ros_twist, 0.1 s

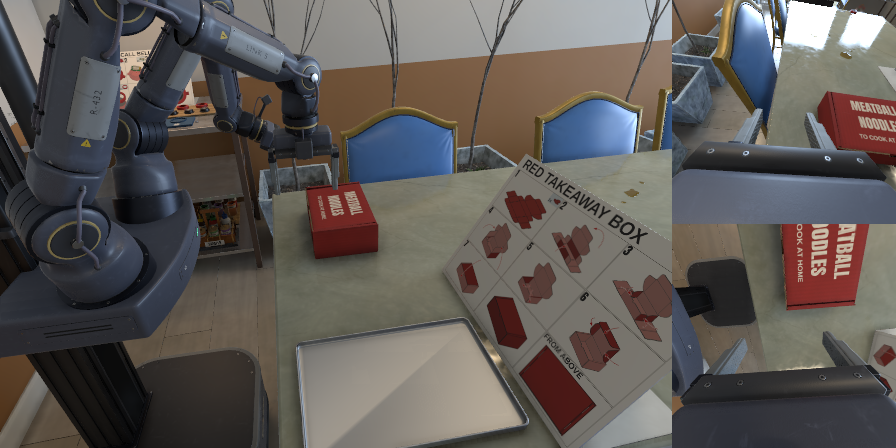R 445 -20 209, -2 1 -100, 100 0 -2, 110. L 453 351 155, 86 2 -51, 4 -100 3, 60. Base. Camera 421 -770 571, 9 85 -52, 99 -14 -5

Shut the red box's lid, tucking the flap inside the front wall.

finished: true
